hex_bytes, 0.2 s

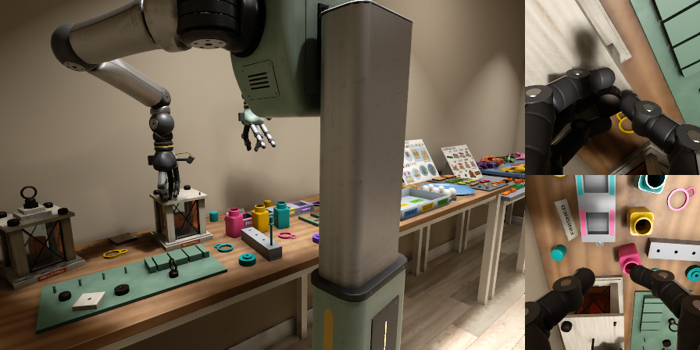R -41 102 1161, 0 100 0, 61 -1 -79, 29, tips 0 -24 145, 23 102 129, 0 23 146, -23 101 131. L -322 237 956, 0 100 0, -1 0 -100, 18, tips 0 15 143, 23 -7 143, 0 -21 147, -23 -7 143. Base. Camera 426, 0 18 98, 100 2 0

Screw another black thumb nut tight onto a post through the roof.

7FB7FE800800800800C388008008008008008008008008008008008008008047F981180BD37F9680082081E8007E78038007E780E800800800800800800
